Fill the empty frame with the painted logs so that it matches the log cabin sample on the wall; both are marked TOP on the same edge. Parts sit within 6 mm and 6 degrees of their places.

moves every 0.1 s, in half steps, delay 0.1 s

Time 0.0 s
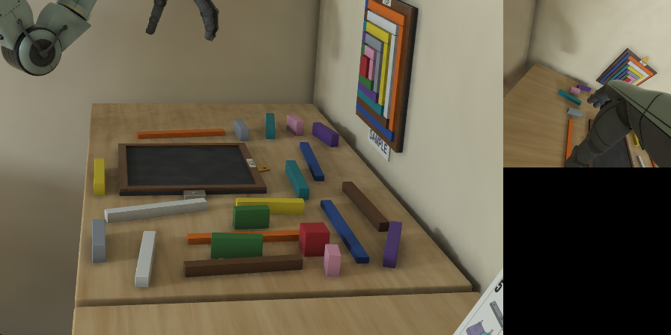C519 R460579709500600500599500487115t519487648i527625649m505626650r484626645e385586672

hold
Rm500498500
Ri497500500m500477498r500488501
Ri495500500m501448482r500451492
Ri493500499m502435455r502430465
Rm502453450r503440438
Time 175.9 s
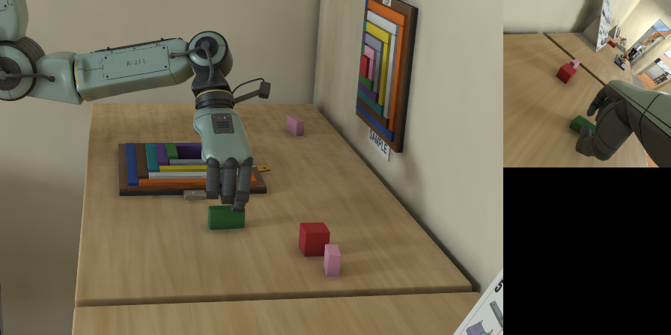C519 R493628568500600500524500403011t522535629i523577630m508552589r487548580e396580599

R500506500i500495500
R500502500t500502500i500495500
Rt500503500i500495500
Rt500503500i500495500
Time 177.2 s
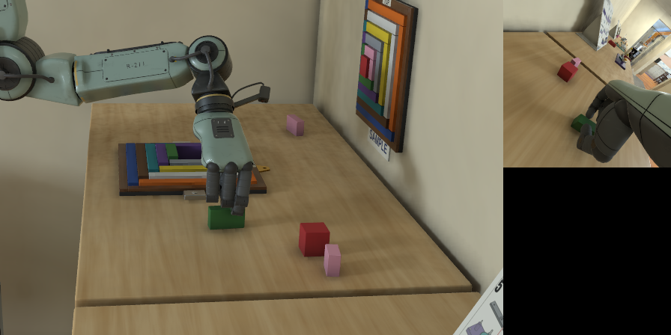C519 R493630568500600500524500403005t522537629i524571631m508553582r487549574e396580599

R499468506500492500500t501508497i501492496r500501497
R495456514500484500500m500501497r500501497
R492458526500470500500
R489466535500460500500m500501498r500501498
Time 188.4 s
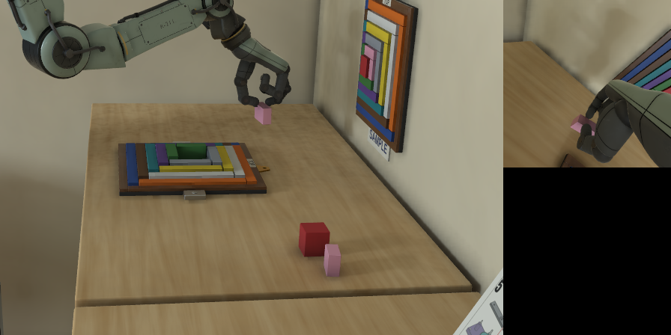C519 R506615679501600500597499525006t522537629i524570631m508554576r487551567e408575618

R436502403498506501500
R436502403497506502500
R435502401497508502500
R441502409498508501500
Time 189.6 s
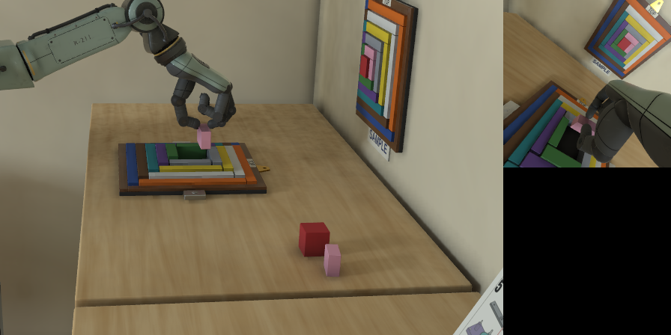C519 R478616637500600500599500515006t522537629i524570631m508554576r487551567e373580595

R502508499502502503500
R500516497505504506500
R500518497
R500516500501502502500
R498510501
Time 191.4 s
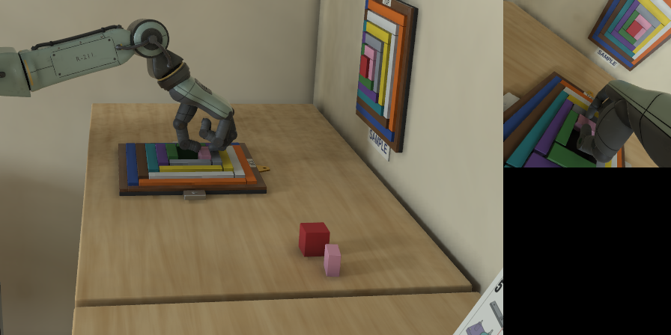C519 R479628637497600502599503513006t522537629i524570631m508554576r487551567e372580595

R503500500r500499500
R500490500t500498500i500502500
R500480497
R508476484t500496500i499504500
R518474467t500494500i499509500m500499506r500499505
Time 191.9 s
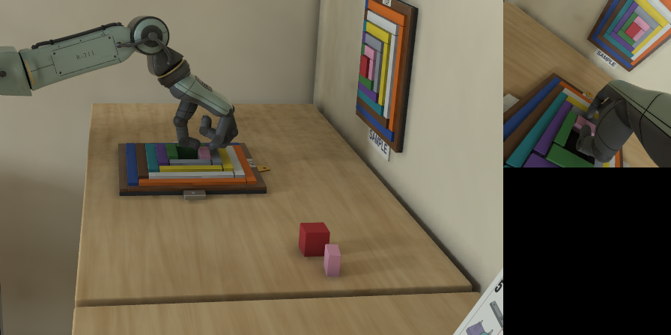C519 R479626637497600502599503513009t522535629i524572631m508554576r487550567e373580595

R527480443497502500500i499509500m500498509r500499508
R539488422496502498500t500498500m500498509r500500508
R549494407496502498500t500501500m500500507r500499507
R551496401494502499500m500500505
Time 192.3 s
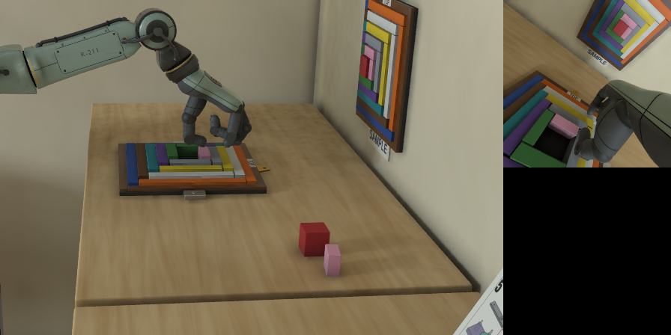C519 R485621625498600501599502512018t522529629i523581631m508552584r487549575e375580597

R550498396494504499500r500499503
R550500396494504499500
R552500398493502498500
R552500398493502498500
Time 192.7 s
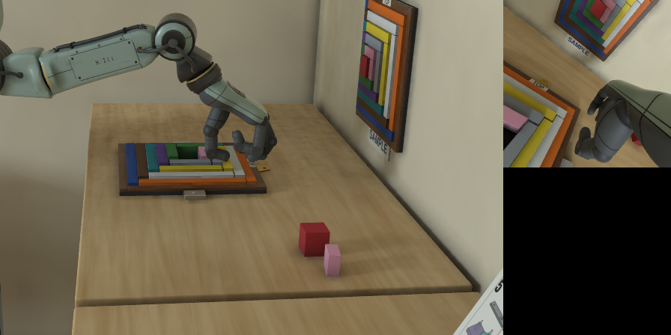C519 R497621602498600498600502510017t522531629i523582631m508552589r487548579e384581599

R552500398494504499500
R552500398494504499500
R552500398493504498500
R552500398
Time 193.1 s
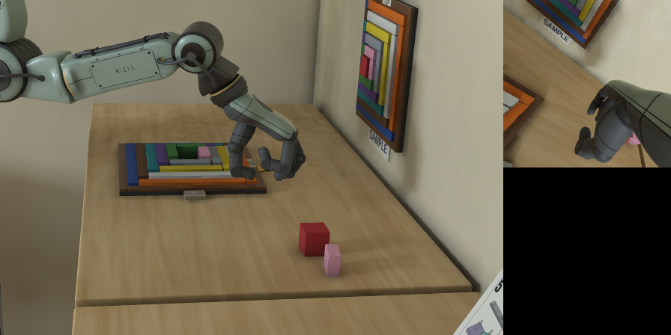C519 R508621579499600495600502508017t522531629i523582631m508552589r487548579e398579595

R552498398493502498500
R552498398493504498500
R552500398493504498500
R551502401
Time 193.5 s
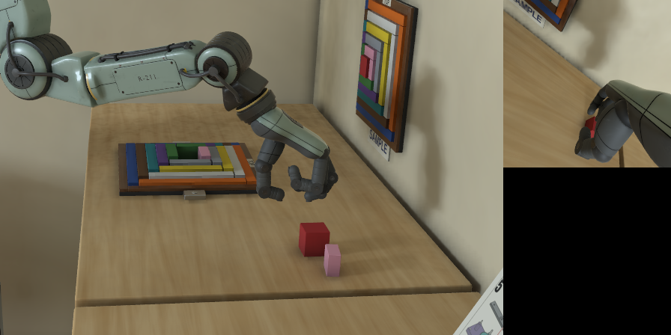C519 R520621556500600492600501506017t522531629i523582631m508552589r487548579e412575587

R547506411496502498500
R540508423494504499500
R529510444
R518510464496502498500
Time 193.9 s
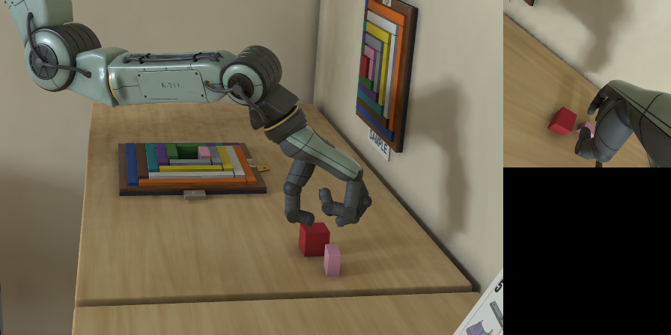C519 R531623536500599489600501504017t522531629i523582631m508552589r487548579e425568576

R508508484
R503502498
hold
hold
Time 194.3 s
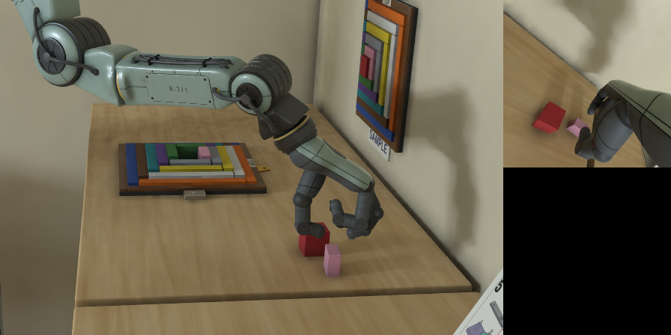C519 R533624531500599488600500503017t522531629i523582631m508552589r487548579e428566574

hold
hold
R501512502500498500500t500503500i500496500
R500524503t500505500i500495500
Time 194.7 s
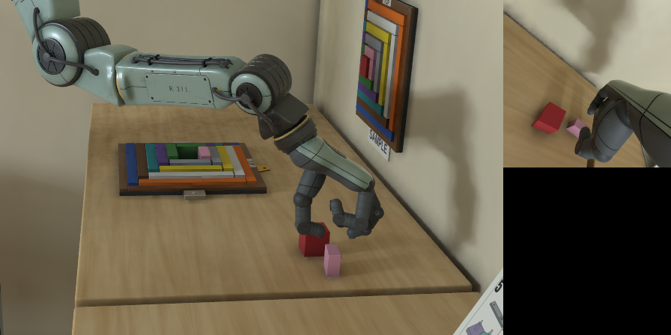C519 R533624531500599487600500503017t522531629i523582631m508552589r487548579e428566574

R500524503i500495500
R500520500i500495500
R500512500t500502500i500495500
R500508500i501495500
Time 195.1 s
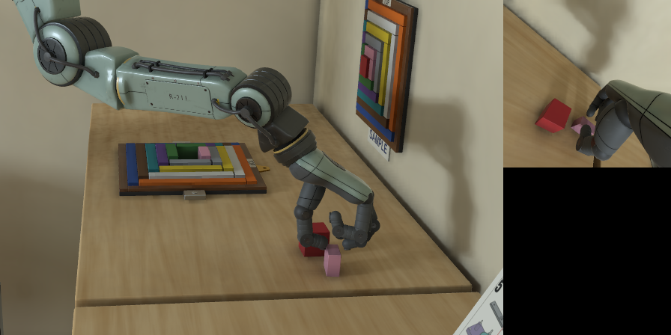C519 R533629531500599487600500504009t522536629i524575631m508552589r487548579e428566574

Rt500502500i501495500
Rt500503500i500495500
Rt500500499i500499499
Rt501502498i501497498m500500498r500500499
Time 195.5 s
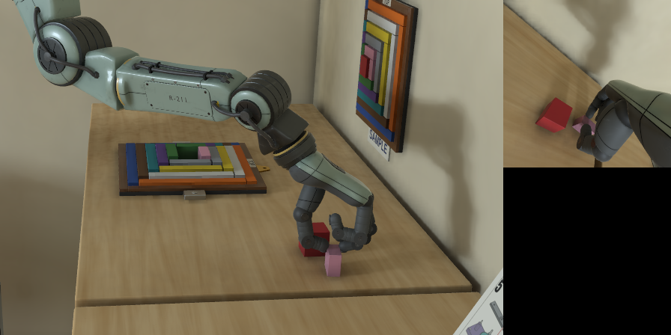C519 R533630531500599487600500504005t522537629i524571632m508552589r487548579e428566574

Rm500500496r500500497
Rt501504499i501496499r500500496
Rt500505498i500496498m500500496
Ri500495498m500500496r500500497
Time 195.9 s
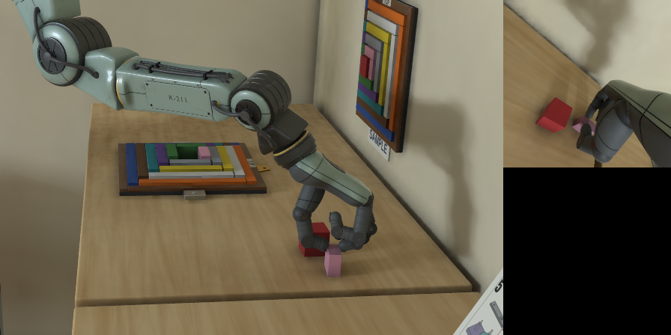C519 R533630531500599487600500504005t522537629i525570631m508552586r487548577e428566574

Rt501506498i501494498m500500496r500500497
R500500500t501507497i501493497m500500496r500500497
R499492498m500500496r500501497
R500482500t501508497m500500496r500501497
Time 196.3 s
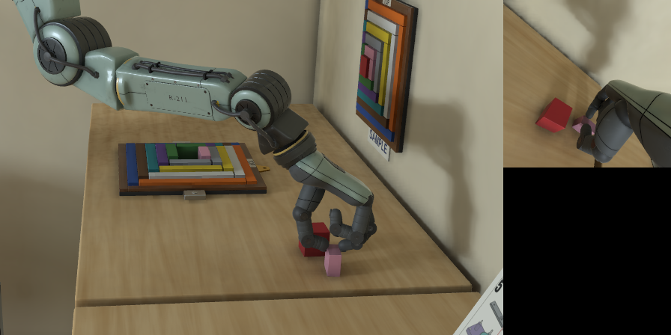C519 R533630531500599487600500504005t522537629i524570631m508552580r487549572e428566574

R498464504500498500500
R492450513500494500500m500501498r500501497
R478442534502482499500
R463446557503472500500
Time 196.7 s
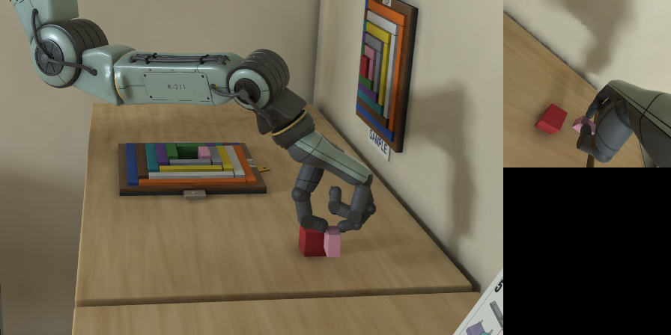C519 R532621533502599487600499508006t522537629i524570631m508553577r487550569e427567574

R449466579504462502500m500501499r499502499
R441488595504452502500
R438498602505450504500
R437500600505450504500
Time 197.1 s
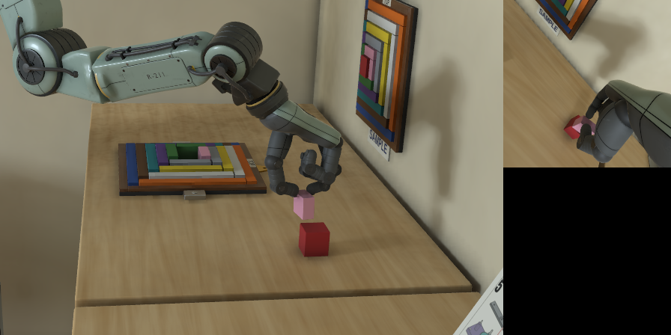C519 R520614552505599489593499538006t522537629i524570631m508554576r486552567e418572580

R437502600505450504500
R437502603505450504500
R438500602505450504500
R438500602505450506500
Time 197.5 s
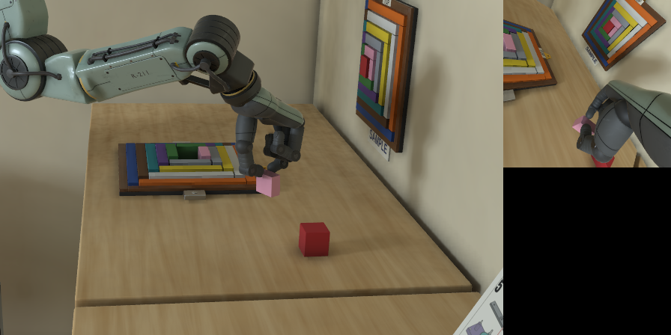C519 R508614571507600493575500566006t522537629i524570631m508554576r486552567e409576586

R437502600505450506500
R436502602505448506500
R437500603504450505500
R437500603504450505500
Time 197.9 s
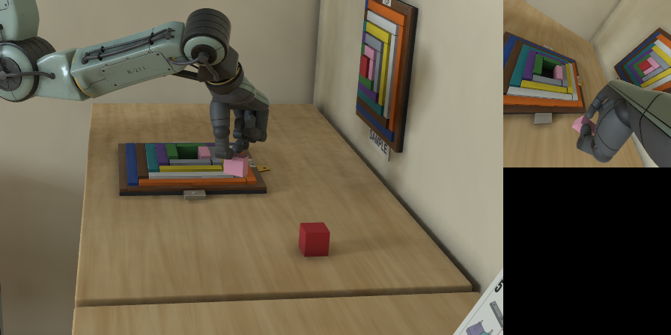C519 R492614596505600497541501591006t522537629i524570631m508554576r486552567e403578592

R438502602504450505500
R440502601502450506500
R445500590502456506500
R451502578504462505500
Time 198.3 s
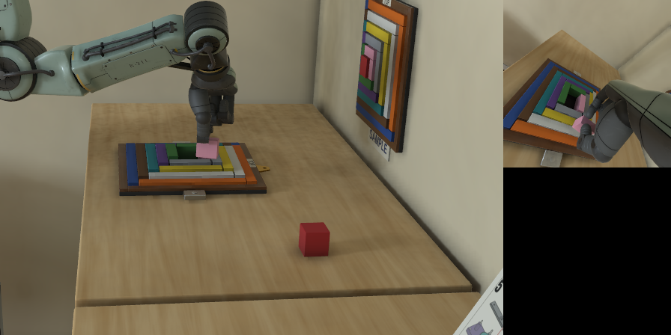C519 R480615616504600498509501600006t522537629i524570631m508554576r486552567e398579597

R464504559504470505500
R475504541502480503500
R488502521501490502500
R496500508
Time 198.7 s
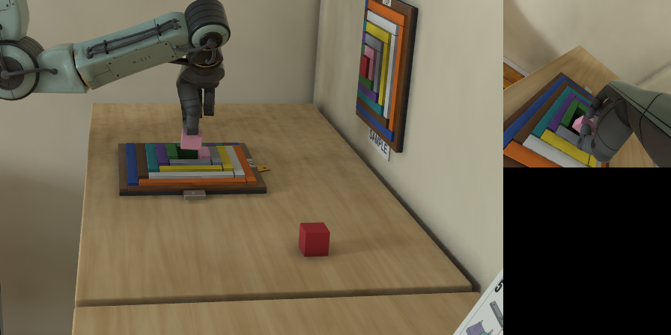C519 R471615630501600499485501599006t522537629i524570631m508554576r486552567e397579599

hold
R500500500503500500500
hold
hold
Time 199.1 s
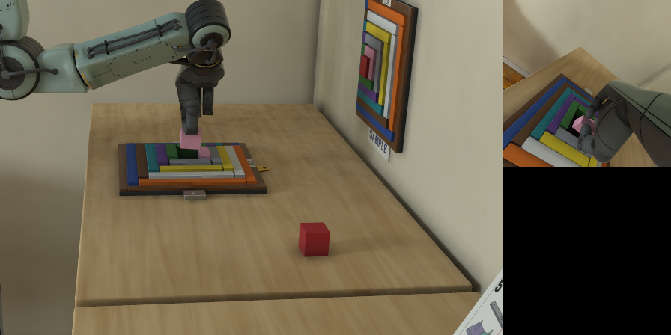C519 R471615630501600500485500599006t522537629i524570631m508554576r486552567e397579599

R494502499499500491500
R492504499497498480500
R490504500499498476500
R490506500499500476500
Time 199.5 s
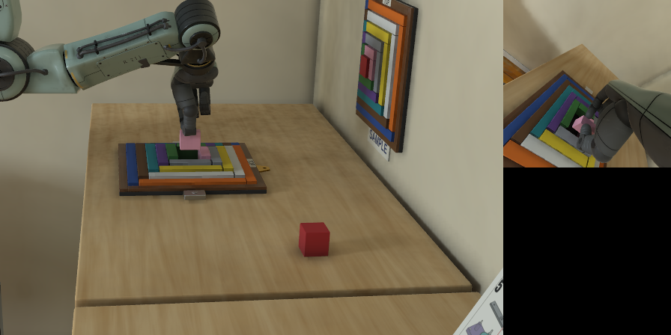C519 R470616630511599499484502599006t522537629i524570631m508554576r486552567e393580599

R494508499499500486500
R497510500
R500512500
R500512500
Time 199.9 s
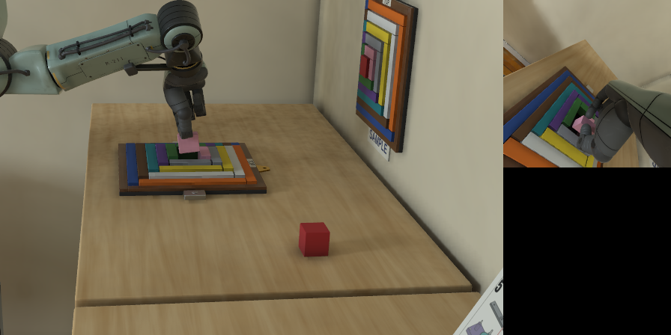C519 R469618630519598499484504599006t522537629i524570631m508554576r486552567e385581599

hold
R499502498
R502502499499500506500
R504504499498500514500
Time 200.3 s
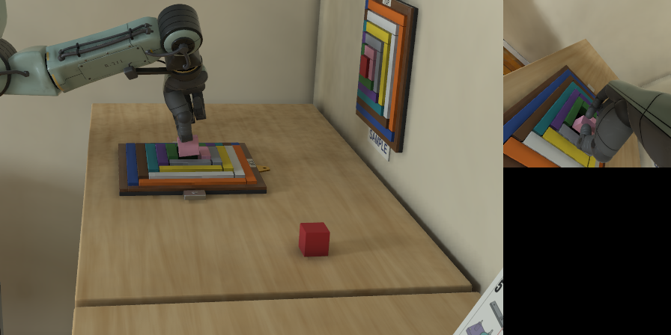C519 R469619630518598499484504599006t522537629i524570631m508554576r486552567e385581599

R507504500497500517500
R507506500496500515500
R504526499
R502544499500500503500
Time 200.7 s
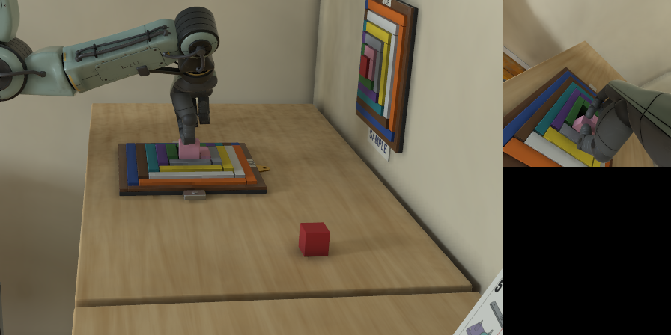C519 R470621630508600497484504599006t522537629i524570631m508554576r486552567e392580599

R499536498
R500518500
R500508500
hold
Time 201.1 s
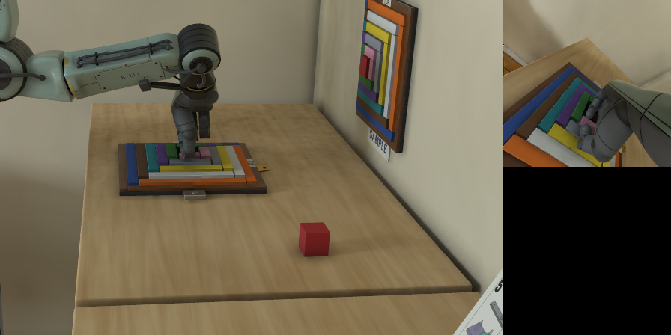C519 R470627630507600497484504599006t522537629i524570631m508554576r486552567e392580599

hold
Rt500506498i501495498
R499504498t500502499i500498499
R499502498t500499500i500501500
R499500498
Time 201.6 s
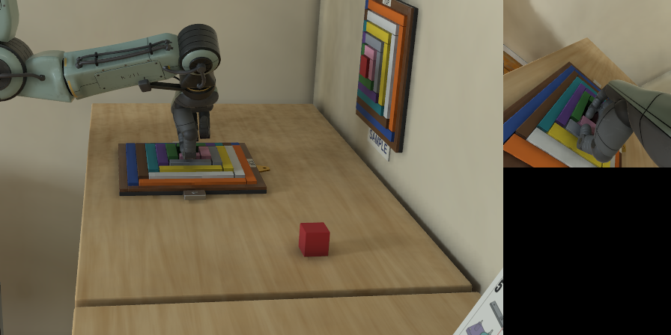C519 R470628629507600497484504599006t522537629i524570631m508554576r486552567e391580599

R499490498t500498500i500501500
R500480497t500498500i500501500
R511474487500506500500t500497500i499504500m500500501r500499501
R522474472501516502500t500495500i499508500m500499506r500498505
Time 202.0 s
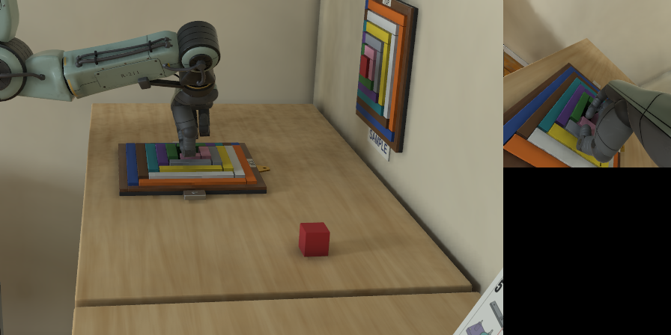C519 R470626629507600497484504599008t522535629i524571631m508554576r486552567e392580599

R535480450501528502500t500492500i498511499m500498509r501497508
R549488432501538502500t500490500i499511499m500498509r501497508
R557494419501544502500t500492501i499509500m500500507r500499506
R559496415501546502500t500497500m500500505r500500504
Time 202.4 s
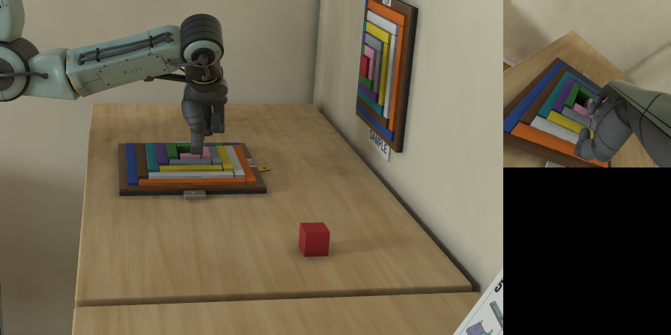C519 R478621619505600497504503600021t522527629i523583630m508552584r487549575e395580598

R562498412498548501500r500500503
R561500411498548501500
R562500412500548500500
R562500412500548500500
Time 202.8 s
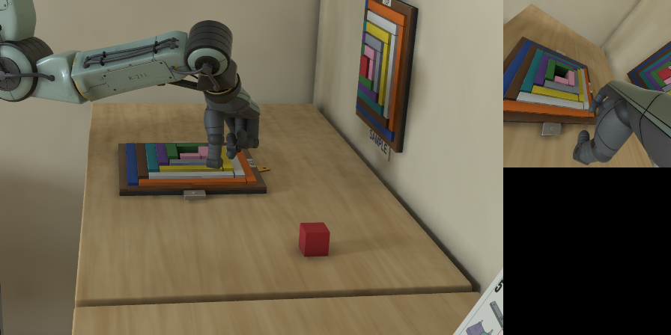C519 R490621602502600497535502594027t522524629i522588631m508552589r487548579e402579594

R561500411500550500500
R561500411500550500500
R561500411500548500500
R562500412500548497500
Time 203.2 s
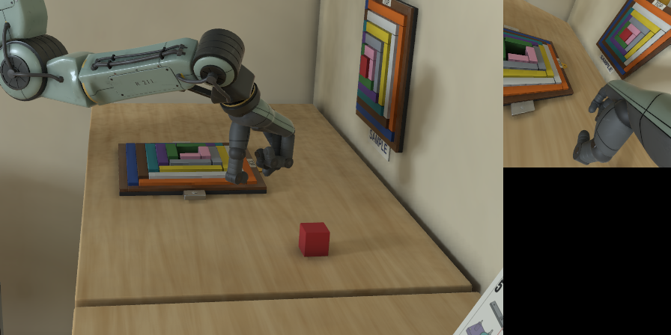C519 R505621580500600498570501571027t522524629i522588631m508552589r487548580e409576588

R562502412500550497500
R561502413499548498500
R554502421499542498500
R546504431499538498500
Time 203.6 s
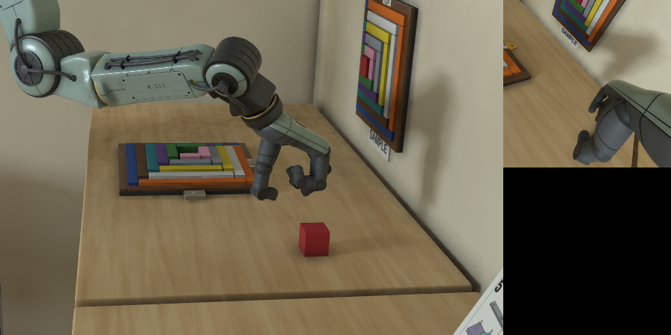C519 R519621561499600500591501541027t522524629i522588631m508552589r487548580e417573581

R536506451499530498500
R524506468499520498500
R513504483
hold
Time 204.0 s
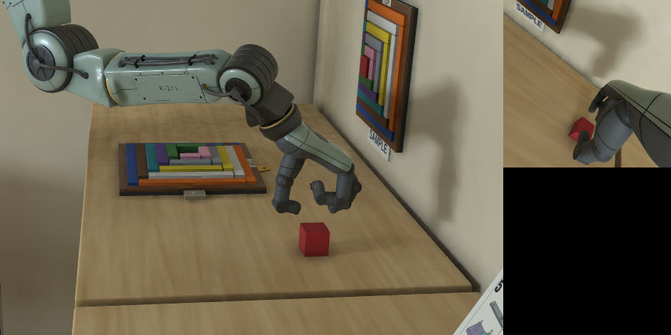C519 R527622549499600501598501519027t522524629i522588631m508552589r487548580e423570578

hold
R498500501499500498500
hold
R500504500
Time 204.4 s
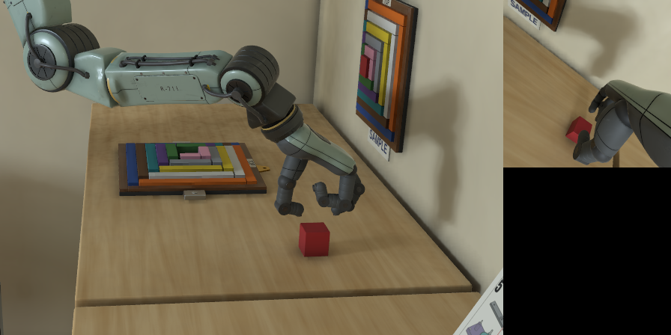C519 R527622548500600500598500518027t522524629i522588631m508552589r487548580e423570578

R500514500
R500522500
R499524498
R499520498
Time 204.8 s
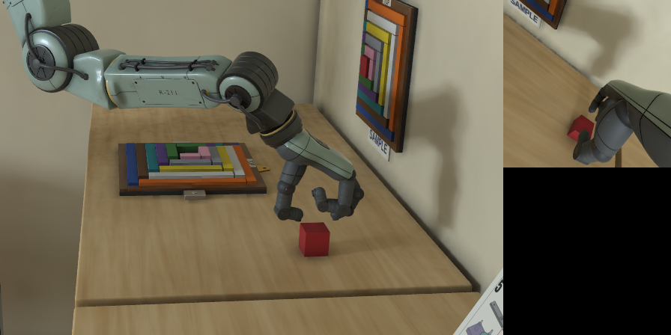C519 R527625548500600500598500518027t522524629i522588631m508552589r487548580e422570578

R500512500499502498500
R500506500
R500502500
hold
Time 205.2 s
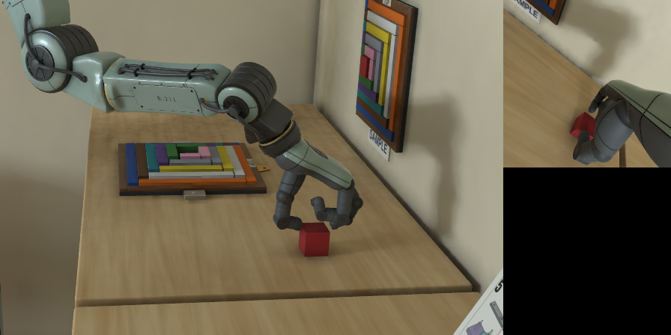C519 R527628548501600500598499517027t522524629i522588631m508552589r487548580e422570578

hold
Rt500504500i500496500
Rt500505500i500495500
Rt500505500i500495500
Ri500495500
Rt500502500i501495500
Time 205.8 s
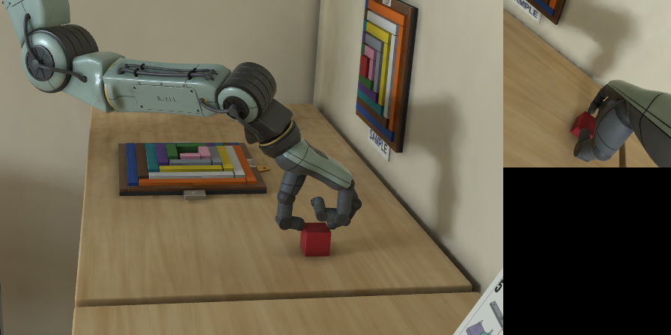C519 R527628548501600500598499517021t522528629i522584631m508552589r487548580e422570578

Rt500499499i500498499
Rt501502498i501497498m500500498r500500498
Rm500500496r500500496
R500498500t501505499i501496499
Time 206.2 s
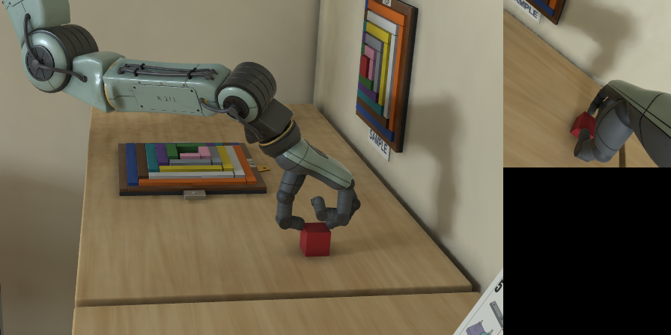C519 R527628548501600500598499517020t522528629i523581630m508552589r487548579e422570578

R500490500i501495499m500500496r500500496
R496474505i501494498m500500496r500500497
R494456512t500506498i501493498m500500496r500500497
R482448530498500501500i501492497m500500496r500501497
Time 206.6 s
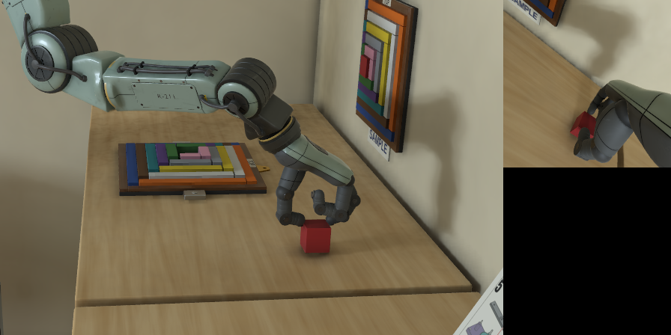C519 R527626548501600500598499517019t523529629i523582631m508552583r487548574e421570578

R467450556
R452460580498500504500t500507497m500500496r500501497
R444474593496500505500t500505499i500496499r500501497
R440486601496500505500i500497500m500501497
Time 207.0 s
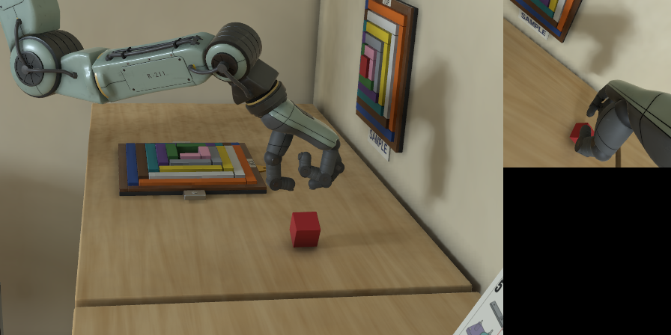C519 R520615560500600498599500517010t523534627i524574628m508552579r487549571e414574585

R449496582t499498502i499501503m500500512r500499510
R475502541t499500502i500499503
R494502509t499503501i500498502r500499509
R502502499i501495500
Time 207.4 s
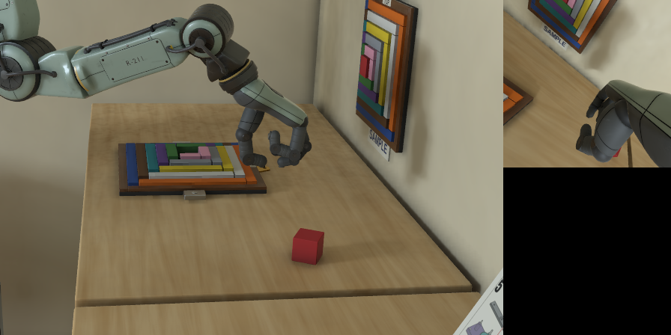C519 R510613576499600496599502517008t522536628i524573630m508552586r487548577e403578592

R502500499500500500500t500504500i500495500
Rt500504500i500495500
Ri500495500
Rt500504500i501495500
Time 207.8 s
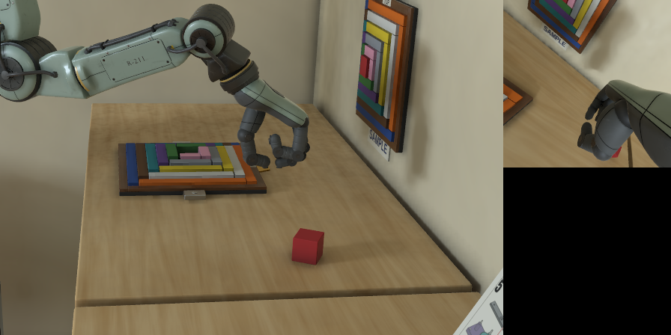C519 R510613576498600496599502517000t522541629i524567631m508552589r487548580e403578592

R502502499t500501500i499504500
R505504486506506501500t500496500i499509500
R511506467516512501500t500492500i498512500
R518510450523516501500t500489500i498512500
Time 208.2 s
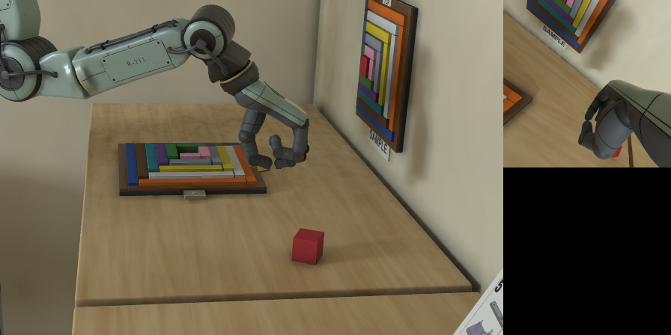C519 R511613574498600498599502515000t522543629i524569631m508552590r487548580e404578592

R523514436528522502500t500489500i498511500
R524516428534526500500t500489500i499511499
R525516422536528496500t500489502i499510500
R524520421536528496500t500493500
